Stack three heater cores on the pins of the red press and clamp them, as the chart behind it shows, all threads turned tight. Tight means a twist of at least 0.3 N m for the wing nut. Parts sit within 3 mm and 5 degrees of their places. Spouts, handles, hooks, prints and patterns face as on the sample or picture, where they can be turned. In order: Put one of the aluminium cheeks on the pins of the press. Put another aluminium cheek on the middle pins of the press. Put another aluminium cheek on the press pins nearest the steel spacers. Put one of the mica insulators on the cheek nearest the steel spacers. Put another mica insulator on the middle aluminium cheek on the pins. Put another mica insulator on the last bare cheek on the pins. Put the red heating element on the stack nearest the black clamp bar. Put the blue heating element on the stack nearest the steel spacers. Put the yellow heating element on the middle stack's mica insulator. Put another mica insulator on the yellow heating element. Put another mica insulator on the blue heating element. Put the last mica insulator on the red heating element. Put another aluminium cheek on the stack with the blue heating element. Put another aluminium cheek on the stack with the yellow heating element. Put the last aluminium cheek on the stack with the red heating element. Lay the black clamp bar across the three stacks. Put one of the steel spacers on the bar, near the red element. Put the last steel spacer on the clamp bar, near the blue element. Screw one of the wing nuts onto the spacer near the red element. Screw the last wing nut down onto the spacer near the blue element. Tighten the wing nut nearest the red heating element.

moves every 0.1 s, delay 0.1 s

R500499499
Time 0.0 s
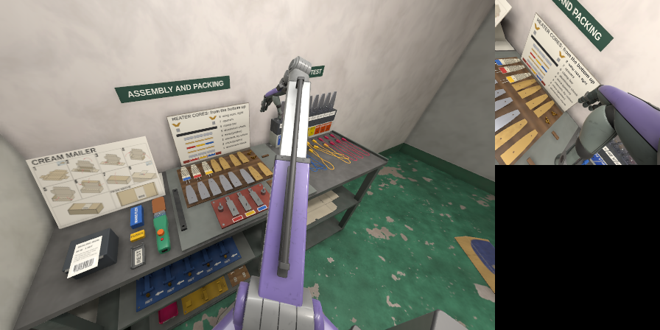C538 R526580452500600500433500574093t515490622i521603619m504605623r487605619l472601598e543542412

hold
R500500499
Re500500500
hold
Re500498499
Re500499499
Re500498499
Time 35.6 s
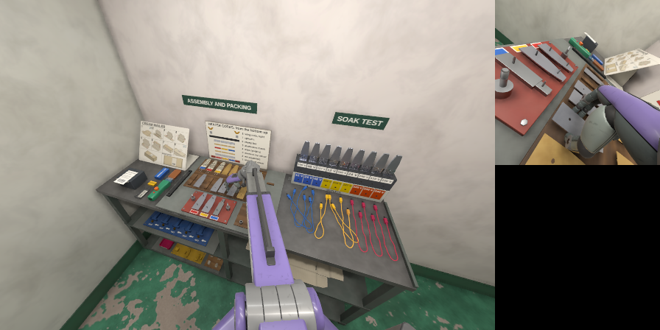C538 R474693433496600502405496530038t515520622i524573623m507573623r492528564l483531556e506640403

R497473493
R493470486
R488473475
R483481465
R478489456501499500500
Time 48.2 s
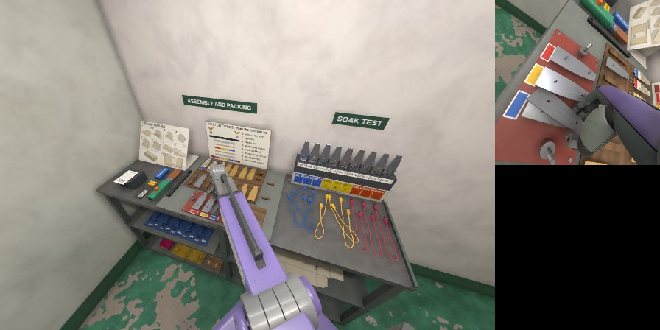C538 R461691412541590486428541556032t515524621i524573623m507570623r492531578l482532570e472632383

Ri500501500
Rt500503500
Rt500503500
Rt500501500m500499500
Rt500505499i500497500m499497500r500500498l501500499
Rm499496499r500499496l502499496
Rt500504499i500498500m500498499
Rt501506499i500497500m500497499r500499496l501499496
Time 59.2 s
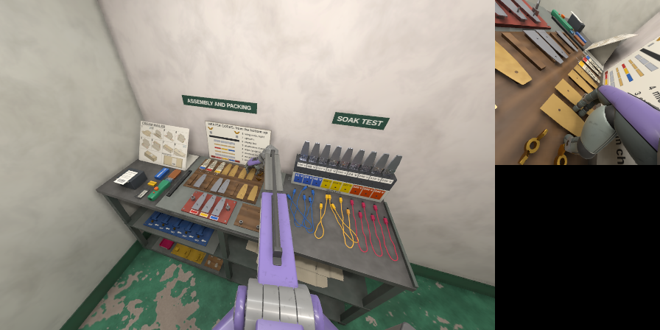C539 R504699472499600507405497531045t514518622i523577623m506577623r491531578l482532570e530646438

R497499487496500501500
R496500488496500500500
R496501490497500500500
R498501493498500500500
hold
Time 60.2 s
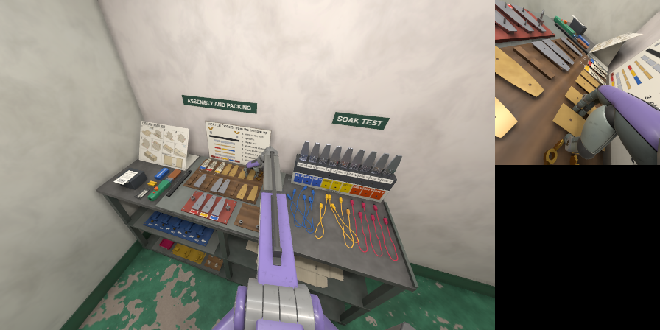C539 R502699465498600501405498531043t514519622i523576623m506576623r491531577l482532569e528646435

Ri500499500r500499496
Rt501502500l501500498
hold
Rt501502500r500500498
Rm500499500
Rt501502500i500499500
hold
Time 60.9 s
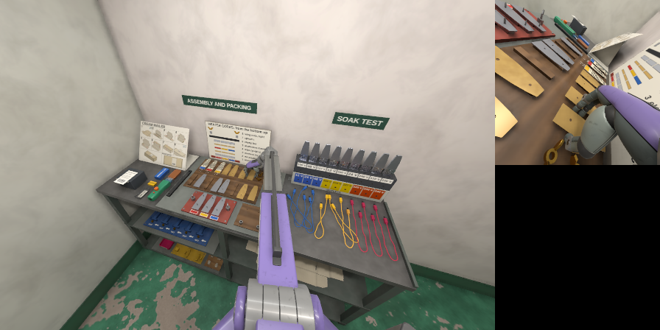C538 R503695469498600501405498530041t514519622i523576623m506575623r492530574l482532566e530643439

Rt501503500
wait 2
R499496499i500499500m500499500
R499491499
R497485496m500498500
R494482491t500502500i500498500
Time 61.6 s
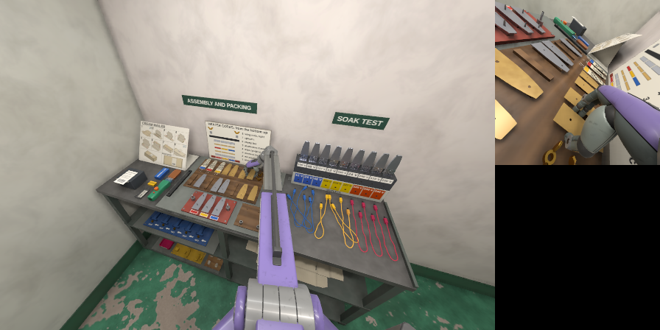C539 R502697465498600501405498531040t515520622i523575623m506575623r492531574l482532566e528645435

R487482479
R480483468t500503500
R473486458
R469488453i500499500
R466489450t499502499
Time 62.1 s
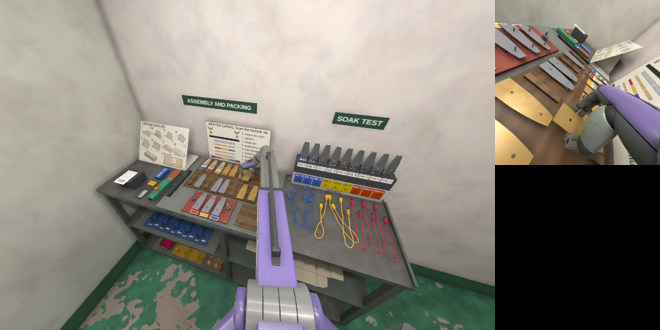C539 R493690452498600501405498531039t515520622i524574623m506575623r492531574l482532566e522639424

R467489450r499500500l500500501
R467489450i500499500
R468489450t500502500m500499500r500500501l500500502
R468491450t501503500
R467493450m500498499r500500499l501500501
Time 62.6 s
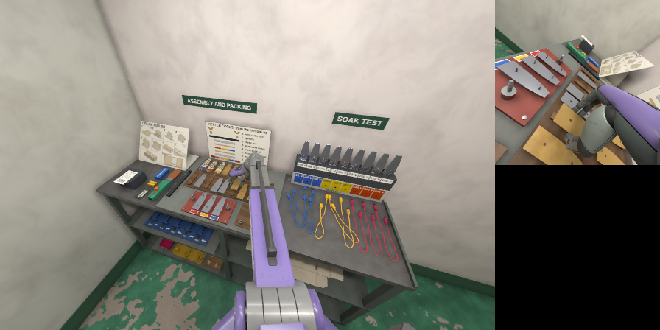C538 R479681431498600501405498530040t514520622i524574623m506575623r491531575l482532567e510630403

R467496450500500500500l501500500
R467498451
R468501452501500500500t500502500m500499500r500500499
R471503455
R477509465r501500500l501500501
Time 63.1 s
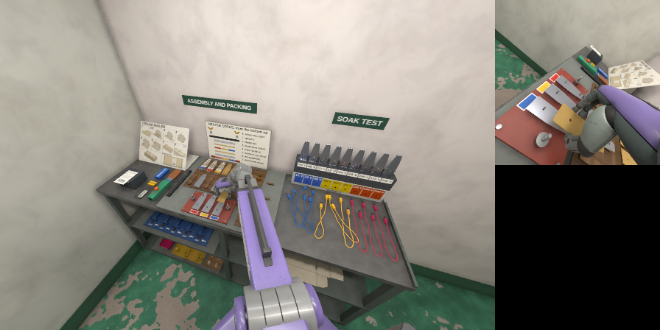C538 R462681406499600503405498530040t515520622i524575623m506575623r491531575l482531567e495629375

R484513476r500500501
R491515487500500500500
R496513494l500501501
R499510498
R500506500
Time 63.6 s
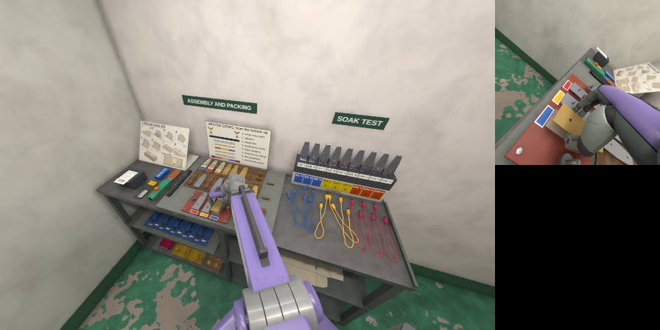C538 R457687399499600503405498531040t515520622i524575623m506575623r492531576l482532568e492634368

R501505499
R501505499
hold
hold
hold
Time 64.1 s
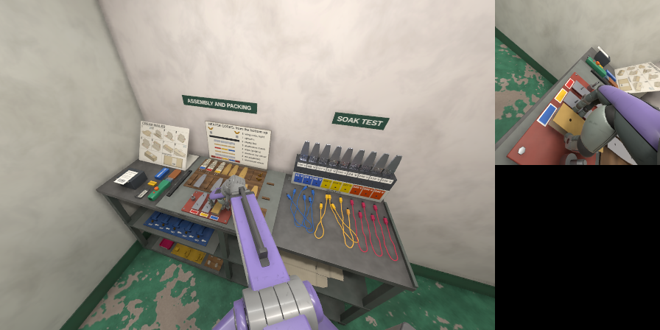C538 R457689399499600503405498530040t515520622i524575623m506575623r492531576l482532568e492636368

hold
hold
R501500500
R501500501
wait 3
R500500500
R500501501501500499500
R500502501502500499500
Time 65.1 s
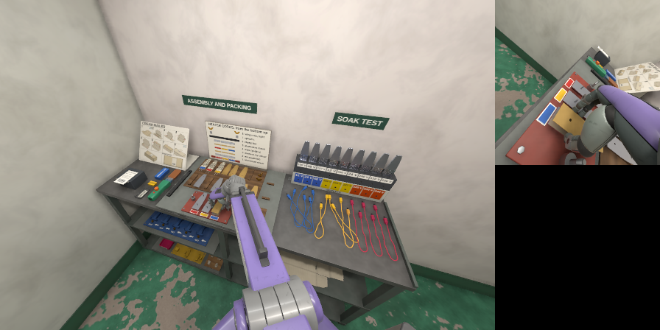C538 R457689399499600503405498530040t515520622i524575623m506575623r492531576l482532568e492636369

R500502501
R500503500
R500503500
R500504499
R500504499l501500501
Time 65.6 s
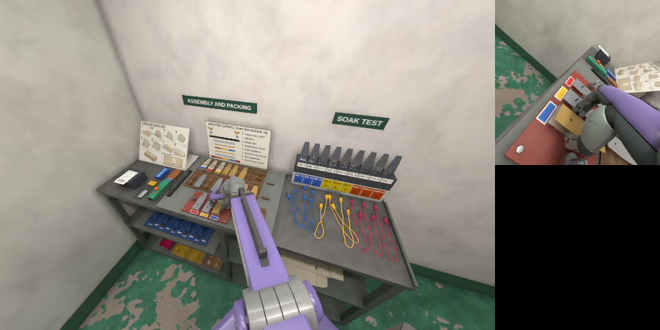C538 R457691399500600504405499530037t515522622i524574623m506574623r492531576l482532568e491637368

R500506499t500499500m500501500r500501502l500501502
R501507499
R501505499
hold
hold
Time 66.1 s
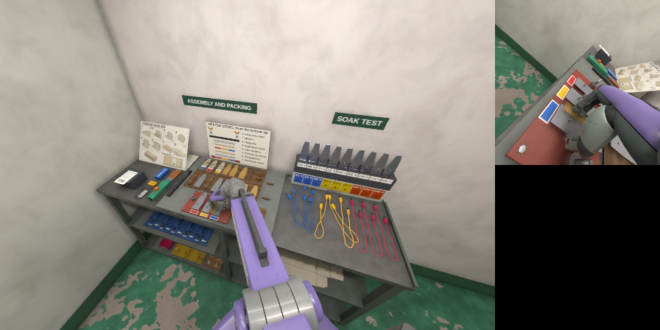C538 R457693399499600505405498530039t515520622i524574623m506575623r492532578l482533570e491639368

R500503499500499499500
R500503499500497499500
R500503500500496499500t501501500m501499501
R501503500500496499500t501502500
R501503500500499499500
R501503499499503500500
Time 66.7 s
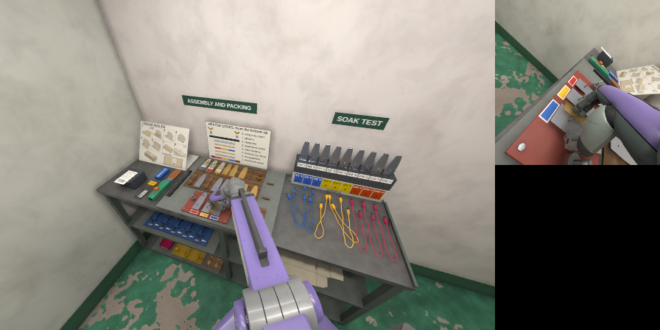C538 R457693399500600506404498526040t516520622i523574623m506575623r492532578l482533570e491639369

R501503499499505500500t500502499m500499500
R501503500499505499500t500503499
R501503500500505499500
R501503501500504499500
R500503500500500499500m500498500
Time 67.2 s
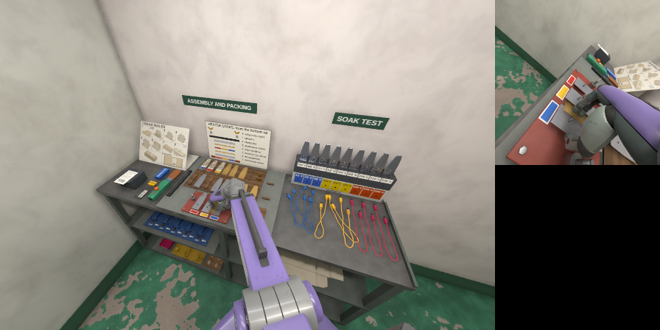C538 R457693399499600505406498533040t515520622i524574623m507575623r492532578l482533570e491639367

R500503500500497499500
R500503500499496499500m499497500
hold
hold
R501503500500500499500t500503500i501500500
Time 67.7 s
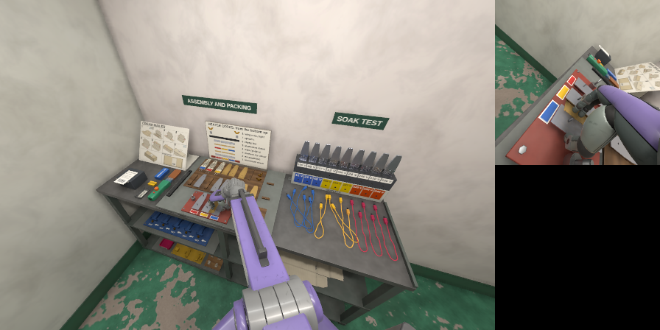C538 R457693399499600505405498531039t515520622i524574623m506575623r492532578l482533570e491639368

Rt500504500
Rm500497499
R501503500499499499500
R500503500499497499500
R500502500500494499500
R500502500500493500500i500499500m500496500
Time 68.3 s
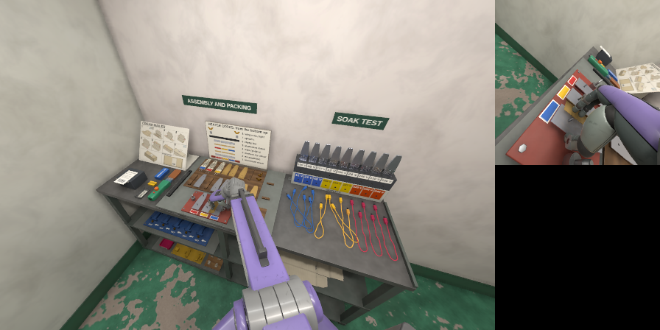C538 R457693399500600505404498527040t515520622i524575623m506575623r492532578l482533570e491639369

R500502500500496500500
R501503500500502500500i499499500
R501503500500507499500
R501503500499509499500t500505499
R501503501499508499500t500505499
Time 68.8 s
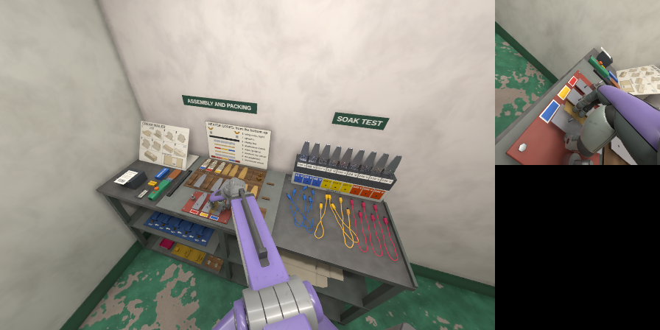C538 R457693399499600505404498529039t515520622i524574623m506574623r492532578l482533570e491639369

hold
hold
R501503501500498499500
R501503500500496499500i500499499
Rt502505499
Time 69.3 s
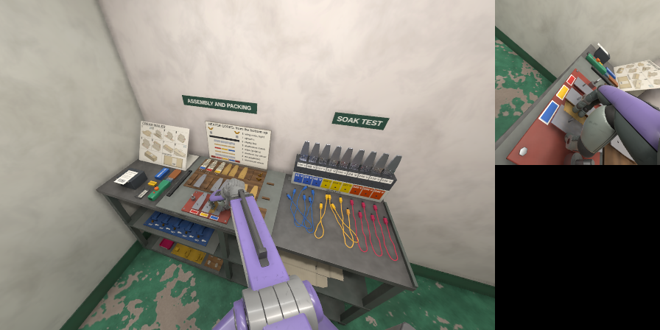C538 R457693399500600505405498532039t514521622i524575623m506574623r492532578l482533570e491639367

hold
Ri500497500
Ri500496500
Rt501504500
R501501500i500498500
R501499500
R501497500499500500500
R500495500m500497499
